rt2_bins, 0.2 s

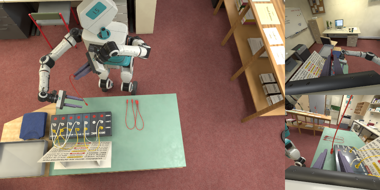R 571 -90 173, -10 89 -45, 99 14 4, 45. L 539 -9 576, 47 -73 -50, -84 -54 0, 11. Base. Camera 962 401 1507, -37 -3 -93, -15 99 2

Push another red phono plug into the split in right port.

0 126 139 123 130 128 128 188 128 128 128 128 128 128 255 128 128 128
